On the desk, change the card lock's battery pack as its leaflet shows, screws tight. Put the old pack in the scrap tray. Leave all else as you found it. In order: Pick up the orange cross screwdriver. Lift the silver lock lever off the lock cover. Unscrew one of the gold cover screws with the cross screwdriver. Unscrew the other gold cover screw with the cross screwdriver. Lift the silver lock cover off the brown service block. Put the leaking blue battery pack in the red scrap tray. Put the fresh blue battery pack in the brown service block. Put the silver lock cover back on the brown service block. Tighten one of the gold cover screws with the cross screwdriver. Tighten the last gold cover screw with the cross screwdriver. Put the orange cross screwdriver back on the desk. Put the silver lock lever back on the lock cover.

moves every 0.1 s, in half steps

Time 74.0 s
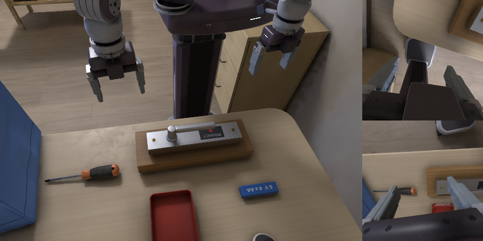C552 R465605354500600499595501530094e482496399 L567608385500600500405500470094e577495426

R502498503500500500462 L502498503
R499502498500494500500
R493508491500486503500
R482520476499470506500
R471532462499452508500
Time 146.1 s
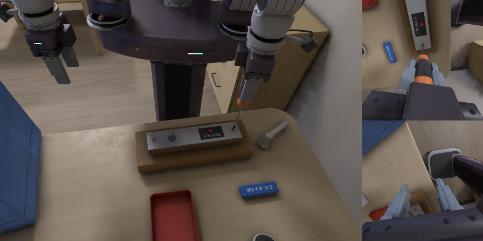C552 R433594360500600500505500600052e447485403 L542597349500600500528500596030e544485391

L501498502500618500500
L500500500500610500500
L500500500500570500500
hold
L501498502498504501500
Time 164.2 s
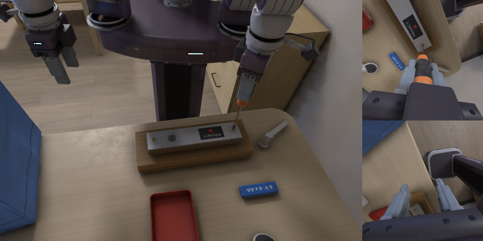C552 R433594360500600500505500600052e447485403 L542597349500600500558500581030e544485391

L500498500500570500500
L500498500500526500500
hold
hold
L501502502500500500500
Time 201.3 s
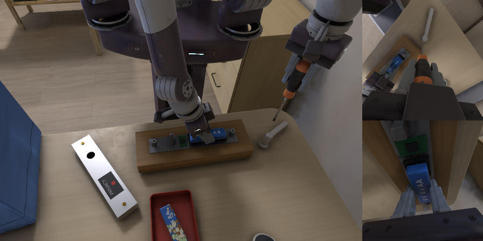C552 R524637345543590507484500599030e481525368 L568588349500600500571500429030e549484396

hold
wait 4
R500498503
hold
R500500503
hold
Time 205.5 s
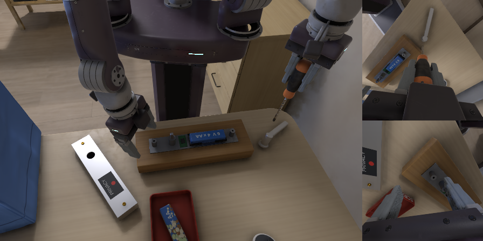C552 R477626331520598501541491591082e460509364 L568588349500600500571500429030e549484396

R394522474504544522500
R394524474502544522500
R401522473502542522500
R412518477502538519500
R429514484501528514500
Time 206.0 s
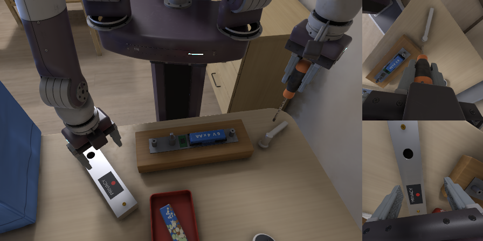C552 R451632324504600500572497569082e450512357 L568588349500600500571500429030e549484396

R453510491501518512500
R474504495499510508500
hold
hold
hold
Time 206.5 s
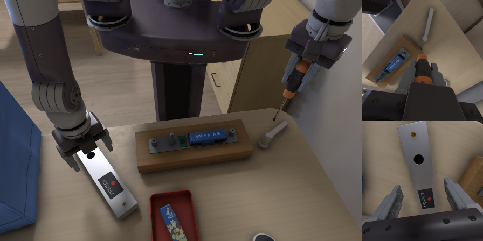C552 R446633323500600499577500564082e448514355 L568588349500600500571500429030e549484396

hold
hold
R501498502
hold
hold
R503506500
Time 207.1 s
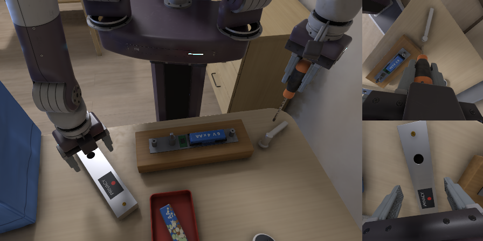C552 R447633323500600499577501564082e448514355 L568588349500600500571500429030e549484396

R505516496
R508530491
R510540487
R510544490500500500500
R507544492
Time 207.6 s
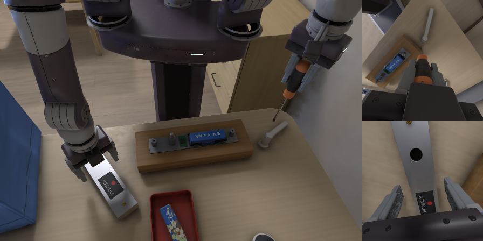C552 R449643320500600500577500564082e450521350 L568588348500600500571500429030e549484396

R503540498
R501534502
R500524503
R498514501
R498506501
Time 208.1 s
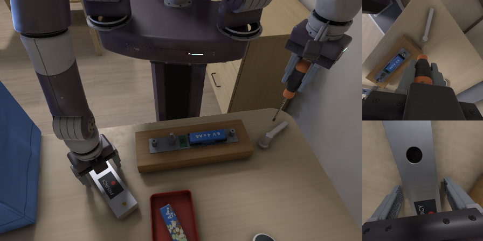C552 R449650319500600500577500564082e450529347 L568588349500600500571500429030e549484396

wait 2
R500498503500500500460
R500500503500500500460
R500500503500500500460
R500498503500500500490
R500498503500500500490
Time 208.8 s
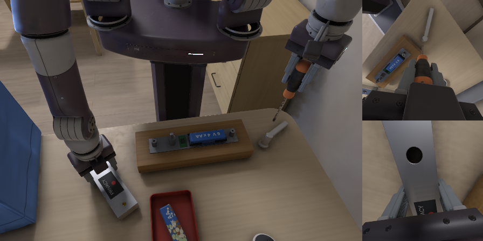C552 R449651320500600500577500564057e450529346 L568588349500600500571500429030e549484396

R498498501500500500490
hold
hold
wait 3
R500492503
R500482503
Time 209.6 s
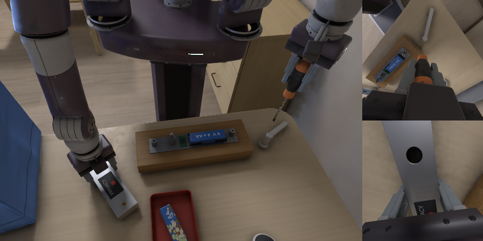C552 R449650320500600500577500564058e450528347 L568588349500600500571500429030e549484396

R501462502
R501444502
R500428503
R501418502
R511420504500496500500
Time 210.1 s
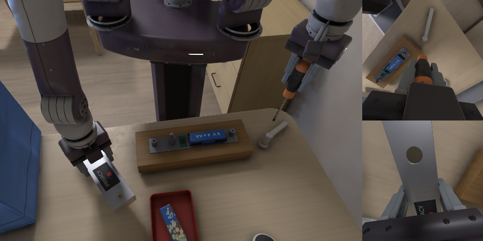C552 R449635320500600499577501564057e450516353 L568588349500600500571500429030e549484396

R523430510500488500500
R545446518502478499500
R565462525502468499500
R583474532500460500500
R594480536500456500500
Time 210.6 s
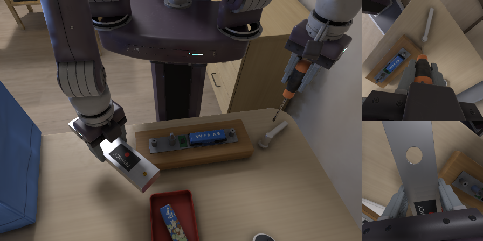C552 R463622324499600499560501580057e458506362 L568588349500600500571500429030e549484396

R598482538502454499500
R598484538500454497500
R596488539500456497500
R596492539502454499500
R597496536502454499500
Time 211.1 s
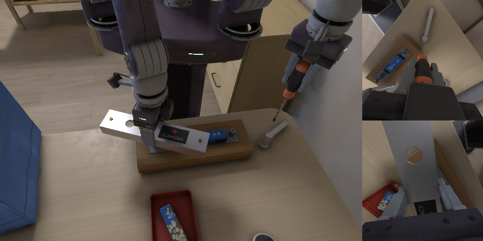C552 R489619334499600499522501598057e473504369 L568588349500600500571500429030e549484396

R595500538500454497500
R588506535500458497500
R577514531500464497500
R557526524500474497500
R535536516500482497500
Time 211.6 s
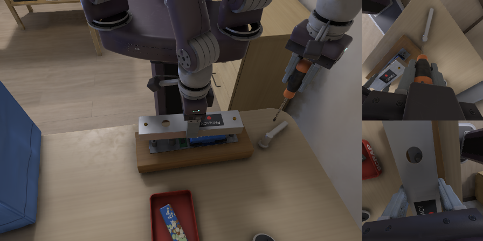C552 R511623342500600499488500599057e486508372 L568588349500600500571500429030e549484396

R516542508
R504544505
R500534503
R498520501500498500500
hold
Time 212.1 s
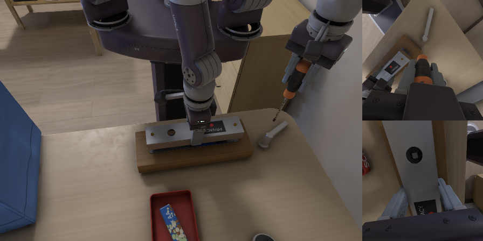C552 R513633343500600500483500599057e490515369 L568588349500600500571500429030e549484396

hold
hold
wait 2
R500498503
R500500503
R500504503
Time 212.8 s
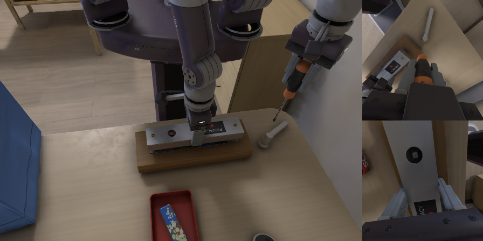C552 R513633343500600500483500599057e491515369 L568588349500600500571500429030e549484396

R498506504
R498506504
R498506501
R498506501
R497504502
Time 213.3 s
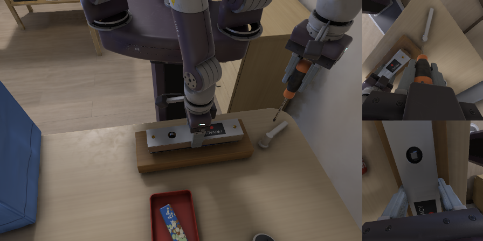C552 R514636343500600500483500599057e491517368 L568588349500600500571500429030e549484396

R498504501
R499504498
R500504497
R501502502
R502498509
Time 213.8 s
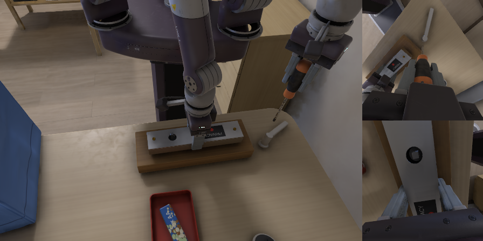C552 R514638342500600500483500599057e492519367 L568588349500600500571500429030e549484396

R496496511
R491498507
R490498500
R492498493
R501498494
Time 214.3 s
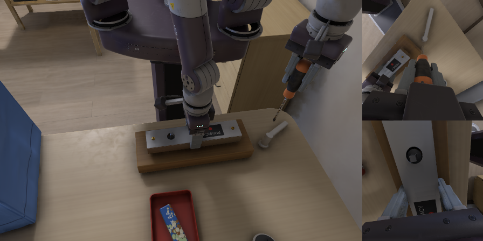C552 R513638343500600500483500599057e492518367 L568588349500600500571500429030e549484396

R507498499
R506498505
R500498510
R493498508
R490496503
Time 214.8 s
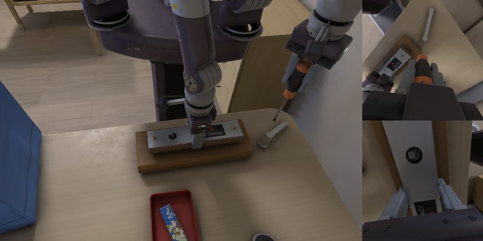C552 R514638344500600500483500599057e492519368 L568588349500600500571500429030e549484396

R492496496
R498498494
R503498498
R507498502
R503498508
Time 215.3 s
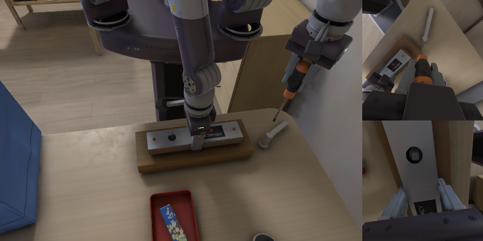C552 R514638342500600500483500599057e492519367 L568588349500600500571500429030e549484396

R496498511
R492496506
R492496499
R496498495
R502498496
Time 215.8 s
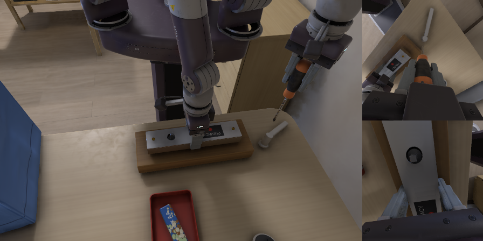C552 R513638343500600500483500599057e492519367 L568588349500600500571500429030e549484396

R503498500
R502496506
hold
R495498504
R496502501
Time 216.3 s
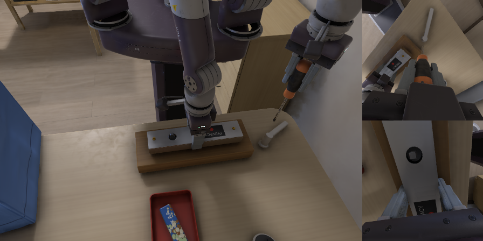C552 R514638343500600500483500599057e492519367 L568588349500600500571500429030e549484396

R496506501
R498506501
R498506501
R498504504
R498498501
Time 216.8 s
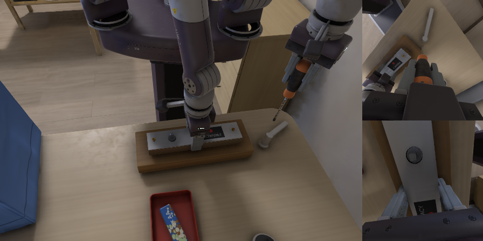C552 R514640343500600499483501599058e493520367 L568588349500600500571500429030e549484396

hold
R498498501
hold
hold
hold
R497498502500500500517
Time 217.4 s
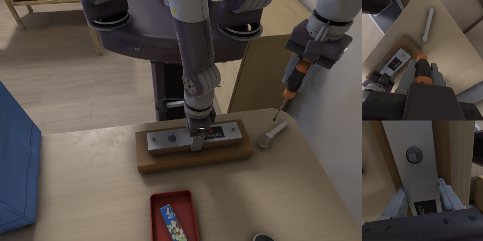C552 R514639343500600500483500599058e493520367 L568588349500600500571500429030e549484396

hold
hold
R497492502 L490498503
R498482501 L475498504
R498464501 L454496506500498500500
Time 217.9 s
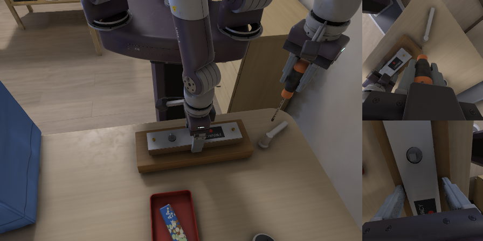C552 R514638343500600500483500599075e492519367 L566588349500600500571500429030e548484396

R497446502 L432498507500496500500
R485436507 L415500508498496501500
R471434508 L406500510500496503500
R449442512 L416504509500496503500
R427454516 L436510506
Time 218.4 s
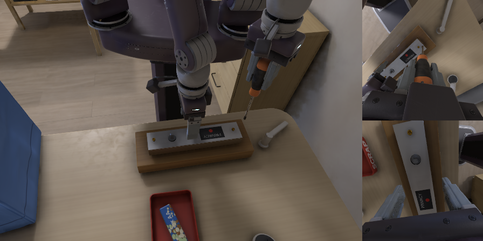C552 R508622344500600499483501599075e484506373 L546589350501600500573499432030e545484400

R409462520 L461512505501498504500
R400466522 L480510503501498502500
R396466522
R396466522 L497500502
R397466524501500502500
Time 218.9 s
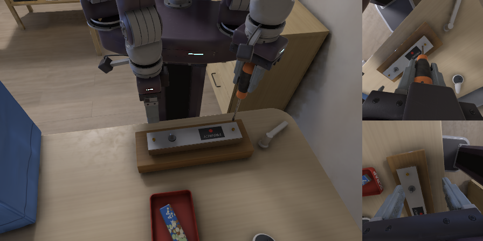C552 R482613349501600499483501599075e466495381 L540591351500600501574500432030e544484398

R397468524
R398468521
R398468521
R399466523e457476539
R399466523
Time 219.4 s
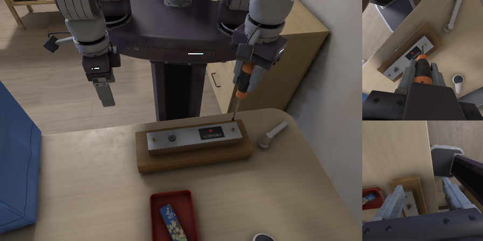C552 R455604355501600499483501598075e452488392 L540591351500600501574500432030e544484398

R403470519
R411472519
R431478516502500503500
R455484510
R475492504
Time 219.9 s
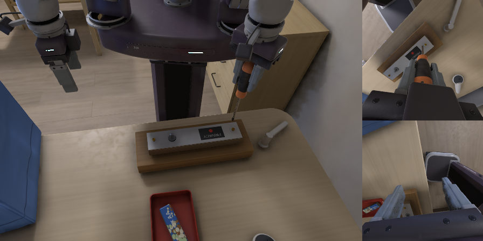C552 R434598360501600500483500599075e446485399 L540591351500600500574500432030e544483398

hold
hold
hold
hold
hold
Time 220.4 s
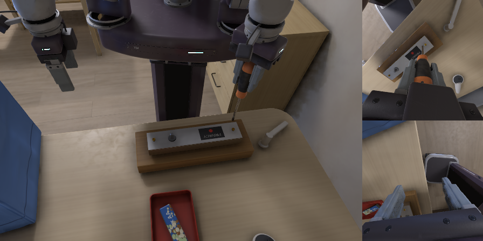C552 R433597360500600500483500599075e446485399 L540591351500600500574500432030e544483398

hold
L503500500
hold
hold
Re503510513 L503506498e500512500
L505516494e501514489
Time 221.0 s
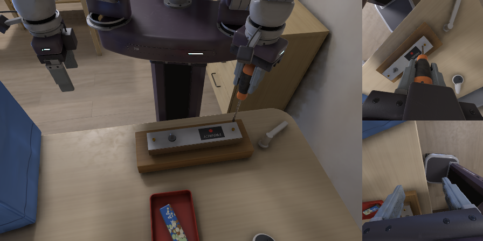C552 R433598360500600500483500599075e446485400 L541593350500600501574500432030e544484397

R500498503 L507520492e501508479
L507518492e501502472
L504516495e500500477
Re500500497 L502514499e500498480
Re500502500 L500510503e499498486
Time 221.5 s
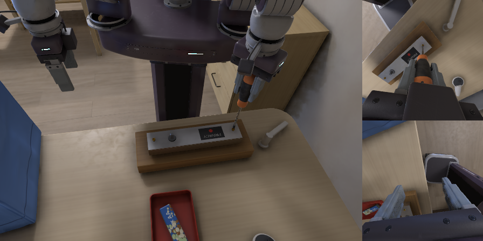C552 R433597360500600500483500599075e446486401 L542598349500600501574500432030e544485391

L501508504
hold
hold
hold
L500502503502550499500
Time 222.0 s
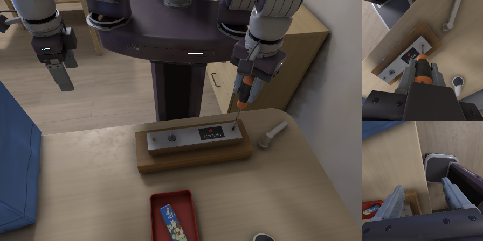C552 R433597360500600500483500599075e446486401 L542598349500600500571499429030e544485390

L501502502502600499500
L501500502503618500500
L501500502503618500500
L501500502502618499500
L502500503502620499500
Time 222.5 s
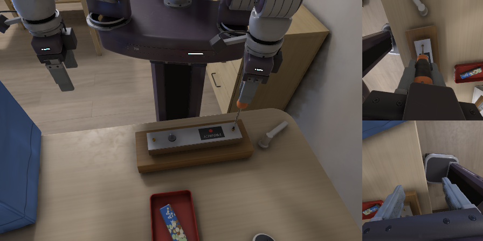C552 R433597360500600500483500599075e446486401 L542598349500600499470499405030e544485390

L502500503502620499500
L501500502502620499500
L501500502502620499500
L501500502502620499500
L501500502502620499500
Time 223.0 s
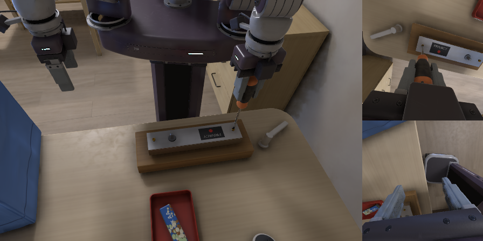C552 R433597360500600500483500599075e446486401 L542598349500600499401499486030e544485390

L501500502502620499500
L501500502502620499500
L501500502502618499500
L501500502500620500500
L502500503500620500500
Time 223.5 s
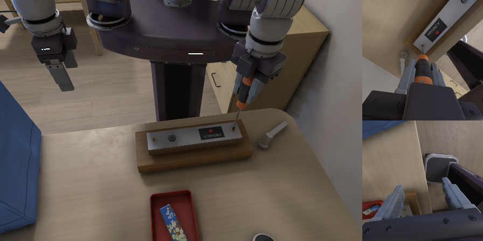C552 R433597360500600500483500599075e446486401 L542598349499600500444500583030e544485390

L501500502500620500500
L501500502502620499500
L501500502502620499500
L501500502500620500500
L501500502500618500500
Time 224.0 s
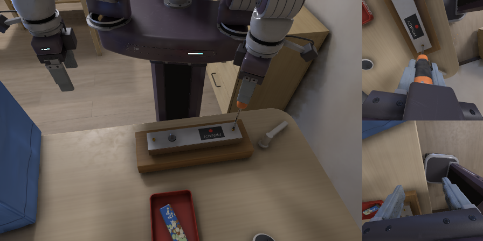C552 R433597360500600500483500599075e446486401 L542598349499600500550500586030e544485390

L500500503500610500500
L501494502500566500500
L500488500500508500500
L500488500502446499500
L500492500500404500500
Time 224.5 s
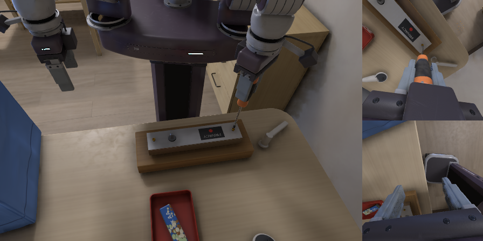C552 R433597360500600500483500599075e446486401 L542597349500600501561500580030e544485391

L500496500500386500500
L500498500500382500500
L500500500499382498500
L501500502499382498500
L500498503500382500500
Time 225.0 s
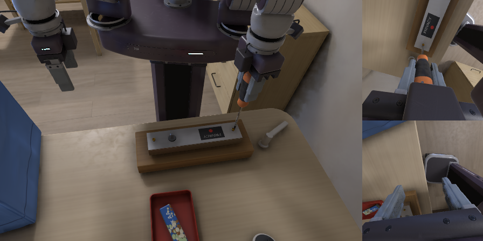C552 R433597360500600500483500599075e446486401 L542597349500600500456500590030e544485391

L500498503500382500500
L500500500500382500500
L500500500500382500500
L500498500500382500500
L500498500500382500500
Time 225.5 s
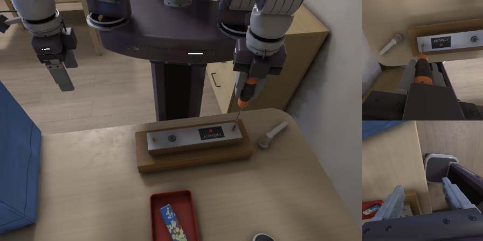C552 R433597360500600500483500599075e446486401 L542597348500600500400500501030e544485391

L501498502498382501500
L501500502498382501500
L500498503500382500500
L498498501500382500500
L500498500500382500500
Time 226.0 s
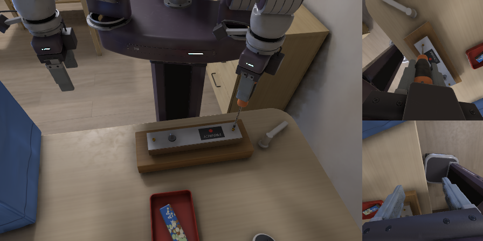C552 R433597360500600500483500599075e446486401 L542597349500600500454500411030e544485391

L500500500500382500500
L500500500499382498500
L501498502499382498500
L501498502500382500500
L501498502500388500500
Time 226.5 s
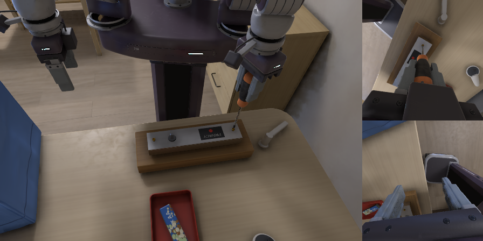C552 R433597360500600500483500599075e446486401 L542597349500600501558501418030e544485391

L500498500499430498500
hold
L498498501500496500500
hold
L501500502
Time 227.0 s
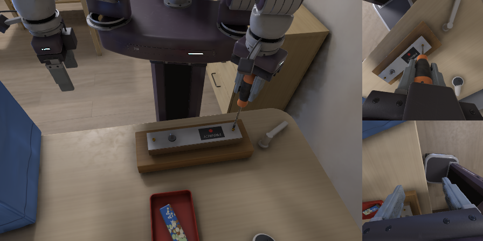C552 R433597360500600500483500599075e446486401 L542597349500600500574500432030e544485391

L501502502
L498506501
L498508501
L500506503
L501504504
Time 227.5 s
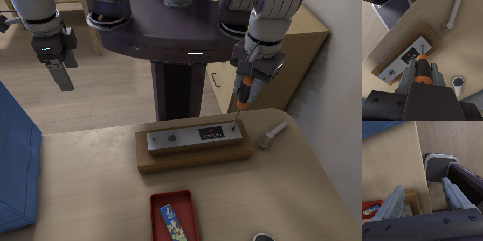C552 R433597360500600500483500599075e446486401 L542598349501600500574499432030e544485390

hold
L500502503
hold
L500502503501508502500
L501502502501550502500
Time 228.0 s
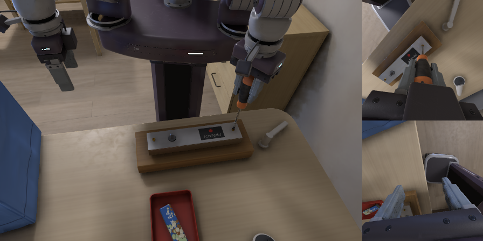C552 R433597360500600500483500599075e446486401 L542598349500600500569499428030e544485390

L501502502501594502500
L500502503502616499500
L500502503502620499500
L501502502503620500500
L501502502503620500500
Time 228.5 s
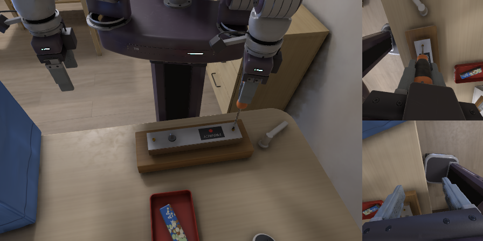C552 R433597360500600500483500599075e446486401 L542598348500600500470500405030e544485390

L502502503501622502500
L502502503500622500500
L500502503502620499500
L500502503502620499500
L501502502502620499500
